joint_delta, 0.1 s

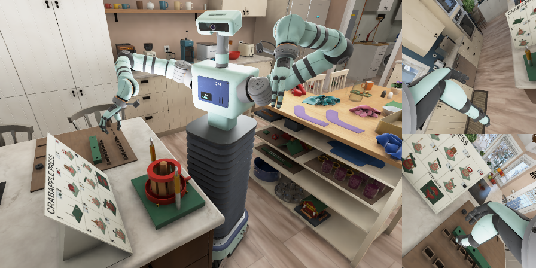R joints 91 73 -88 118 81 -83 111, 503 -240 181, 4 -2 -100, 97 -23 4, 38, tips 13 14 105, 18 64 106, 4 65 105. L joints 53 134 -19 122 140 -92 79, 311 391 423, 0 0 -100, -91 -42 0, 81, tips 13 10 103, 18 -89 104, 3 -90 105. Torso joints 333. Base. Camera 924 603 644, -68 -54 -49, -63 78 1

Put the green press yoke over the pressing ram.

R454546502472466563439499t500500500i500500500m500500500 B500500500
